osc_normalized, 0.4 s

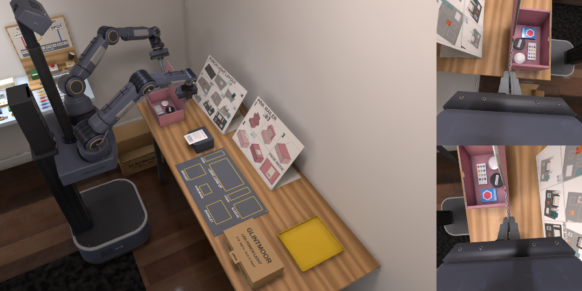R 614 3 194, 0 34 -94, 100 0 0, 2. L 612 338 192, 0 -53 -85, -100 0 0, 2. Base. Camera 67 -1456 1485, 32 60 -73, 89 -45 1

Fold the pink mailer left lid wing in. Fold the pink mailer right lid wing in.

[-0.037, 0.005, -0.002, 0.002, -0.010, -0.137, 1.00, -0.039, -0.003, -0.005, 0.000, -0.014, 0.126, 1.00, 0.000, 0.000, 0.000]
